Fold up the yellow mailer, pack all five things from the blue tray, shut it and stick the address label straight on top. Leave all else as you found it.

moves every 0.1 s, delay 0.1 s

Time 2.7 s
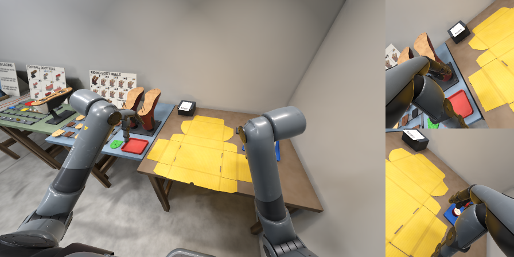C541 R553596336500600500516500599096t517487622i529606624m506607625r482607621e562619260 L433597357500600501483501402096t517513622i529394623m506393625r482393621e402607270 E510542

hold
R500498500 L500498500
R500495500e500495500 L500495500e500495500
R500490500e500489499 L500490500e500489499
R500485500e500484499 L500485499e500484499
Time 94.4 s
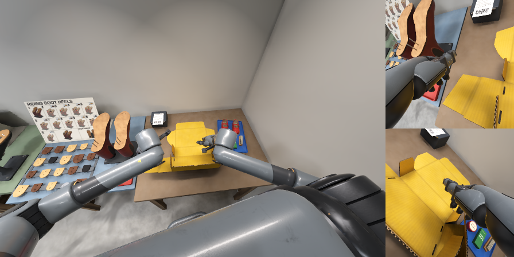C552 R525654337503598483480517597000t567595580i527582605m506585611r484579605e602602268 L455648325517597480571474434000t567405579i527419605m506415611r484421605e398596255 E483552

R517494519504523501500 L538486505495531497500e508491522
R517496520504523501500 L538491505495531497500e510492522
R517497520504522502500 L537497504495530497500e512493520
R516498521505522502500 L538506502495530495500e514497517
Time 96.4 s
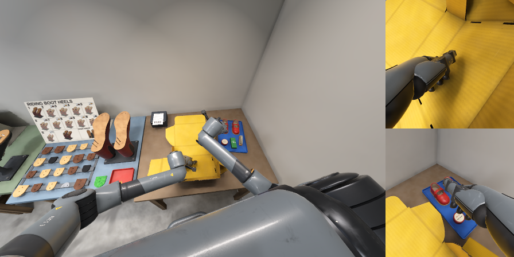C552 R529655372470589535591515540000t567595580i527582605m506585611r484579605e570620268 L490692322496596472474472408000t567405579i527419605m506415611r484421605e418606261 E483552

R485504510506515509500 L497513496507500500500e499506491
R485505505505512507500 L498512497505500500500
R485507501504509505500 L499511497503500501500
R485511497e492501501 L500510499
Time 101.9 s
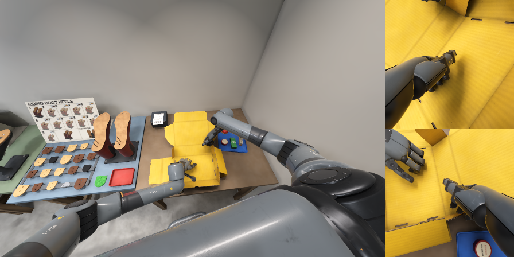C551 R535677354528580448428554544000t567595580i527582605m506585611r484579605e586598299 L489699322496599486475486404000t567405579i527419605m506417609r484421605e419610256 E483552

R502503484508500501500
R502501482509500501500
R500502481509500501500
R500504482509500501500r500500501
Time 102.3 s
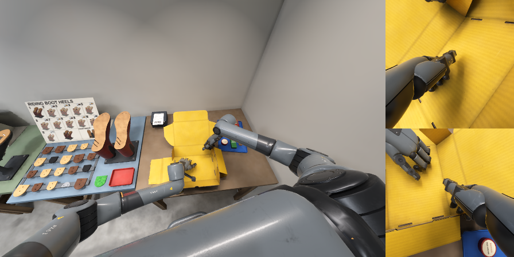C551 R535677346527587459427546551000t567595580i527582605m506585611r484579605e595598290 L489699322495599486475486404000t567405579i527419605m506417609r484421605e419610256 E483552

R500506482508500501500
R501507481507500501500
R502508480507500501500
R502509481507500500500m500499500r500501501
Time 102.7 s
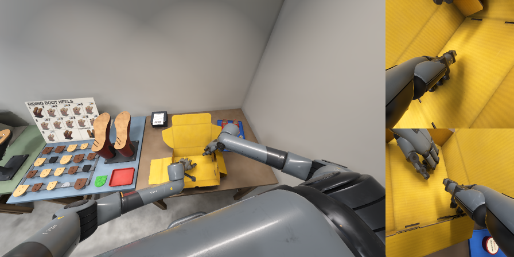C551 R535679338526592472427538557000t567595580i527582605m506585611r484579605e602598280 L489699322496599486475486404000t567405579i527419605m506417609r484421605e419610256 E483552

R501511483506499500500
R501513485504499500500
R501513488502500500500
R501510493
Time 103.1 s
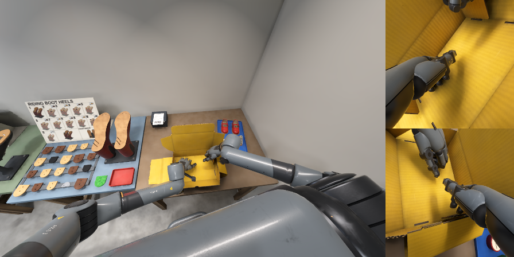C551 R535682331525595480426532560000t567595580i527582605m506585611r484579606e605598272 L489699322496599486475486404000t567405579i527419605m506416609r484421605e419610256 E483552

R501507499499500500500
hold
hold
L493486491495512501500
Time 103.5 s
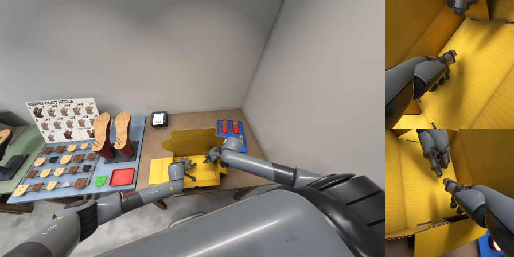C551 R535683331525595481426531560000t567595580i527582605m506585611r484578605e605598271 L489699322495599486475486404000t567405579i527419605m506416609r484421605e419610256 E483552

L487459483495524501500e455468512
Rr500502501 L484441483496530500500m500499500e448452518
L482436482496533501500m500513496
Rr500504502 L479444481496534502500m500514496
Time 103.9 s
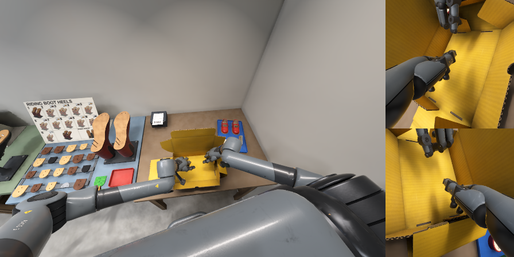C552 R535683330525595481426531560000t567595580i527582605m506585611r484577605e605598270 L482677313488598487439482423000t567405579i527419605m506405614r484421605e399593260 E483552

Rr500505502 L478457481495533503500m500510497
L476471481495533505500
L472483480496534505500
Rr500505502 L468498481496533505500
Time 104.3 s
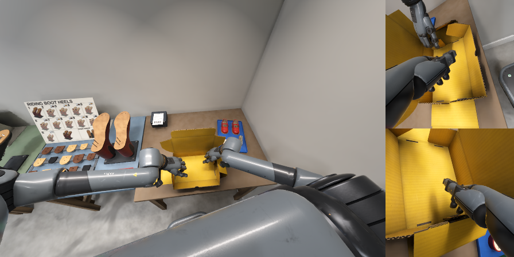C552 R535683330525595481426531560000t567595580i527582605m506585611r484577605e605598270 L471663304476597492411475463000t567405579i527419605m506415611r484421605e388571264 E483552

L467509483497531504500e496468508
L478508490498519502500
L492503497
hold
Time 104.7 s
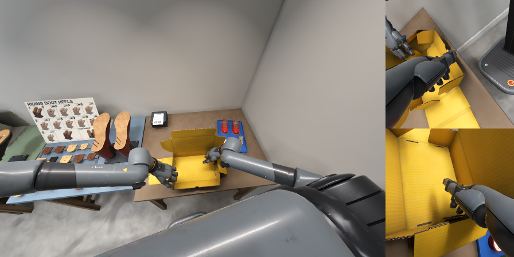C551 R535683330525595482426531560000t567595580i527582605m506585611r484578606e605598270 L461666299472596498405471490000t567405579i527419605m506415611r484421605e387562266 E483552

hold
Rr500505501
hold
L500501502500501500500
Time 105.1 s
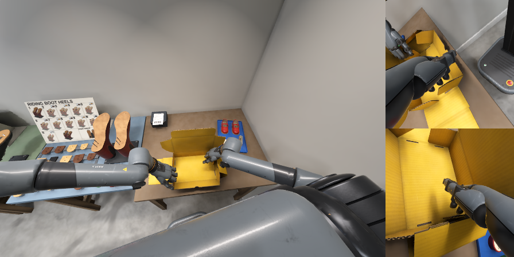C551 R535683330524595482426531560000t567595580i527582605m506585611r484578605e605598270 L461666299471596497405471490000t567405579i527419605m506415611r484421605e387562266 E483552

L501501502
hold
hold
hold
Rr500504502 L498517510
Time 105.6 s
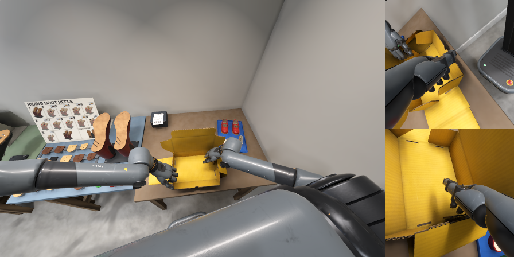C551 R535683330524595482426531560000t567595580i527582605m506585611r484579605e605598270 L462666300471596498405471491000t567405579i527419605m506415611r484421605e387562267 E483552

L497531518
L498527516
L499514512
L499507513
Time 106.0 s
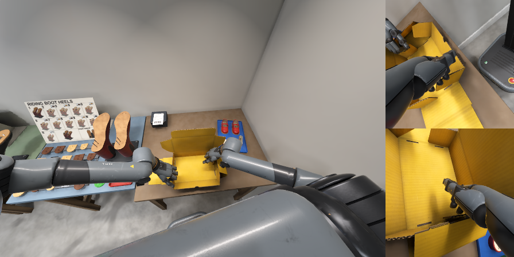C552 R535683330524595482426531560000t567595580i527582605m506585611r484578605e605598270 L461675305471596498405471491000t567405579i527419605m506416610r484421605e391567270 E483552

L499507516m500498501
L498507518
L498506518499500501500m500497502
L498507517
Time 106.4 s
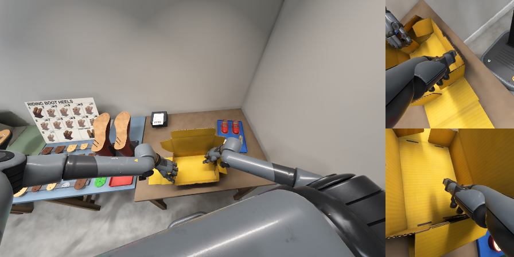C551 R535683330524595482426530560000t567595580i527582605m506585611r484579606e605598270 L460677311472596498405472491000t567405579i527419605m506416610r484421605e394568273 E483552

L499508517
L499510516
L500512515
L500512511498500500500m500499500
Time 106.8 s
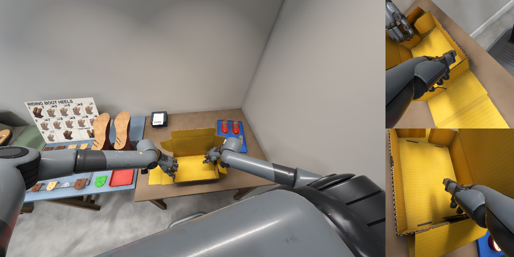C551 R535683330524595482426530560000t567595580i527582605m506585611r484579606e605598270 L460680318471596497405471491000t567405579i527419605m506415611r484421605e399570276 E483552

L499510506497500500500
R500501499 L499507502m500501499
R497496497 L499505500499500501500e504500504
R490492497 L499504499i500498501
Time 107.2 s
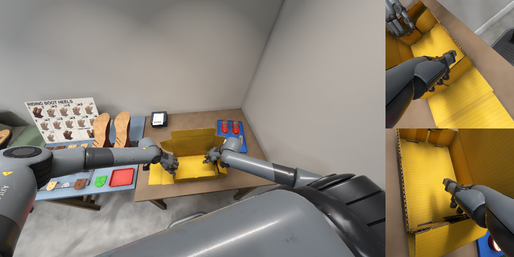C552 R535682330525595481426531560000t567595580i527582605m506585611r484580606e605598270 L460684321472596495404472492000t567405579i527420604m506414611r484421605e402573277 E483552

R486486497499501499500r500499500
R487473494499505499500r500497499
R490461492499512500500e506493497 Li500498501r500498501
R496463492499521500500r500498499e506496490
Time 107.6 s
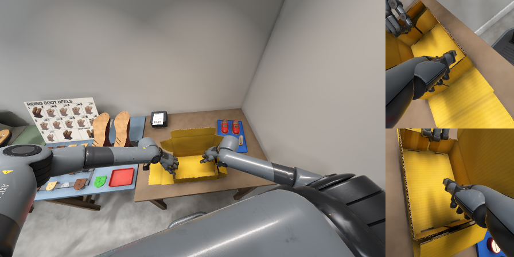C552 R530675327525595479428532562000t567595580i527582605m506585611r484581607e605598270 L460683321473596495404472492000t567405579i527420604m506415611r484422605e402572278 E483552

R502471493499528499500
R504479493499532499500 Lr500498502
R504483494499533499500 L499504498
R504489496499533499500
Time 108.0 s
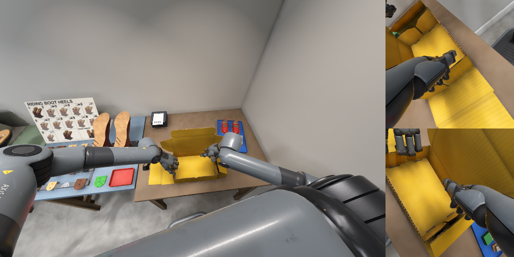C552 R530661323515594470457533584000t567595580i527582605m506585611r484579606e606599263 L460683322473596495404472492000t567405579i527419604m506415611r484422605e402572278 E483552

R505494499498532500500
R507497502497532500500
R511500504497532500500
R514501507497532500500 Li500499501
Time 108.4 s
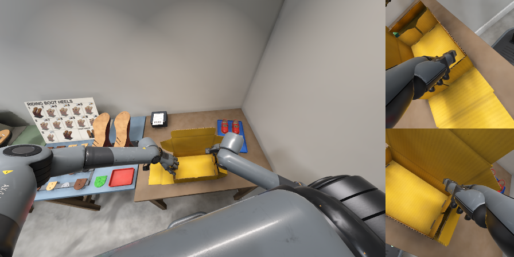C552 R532657322496593464508536593000t567595580i527582605m506585611r484579606e599606254 L460683321473596495404472492000t567405579i527419604m506415611r484421606e402572278 E483552

R517501509496532501500
R519501510496532501500
R519501510497532500500e487510496 Lr500498500
R519502511497532500500
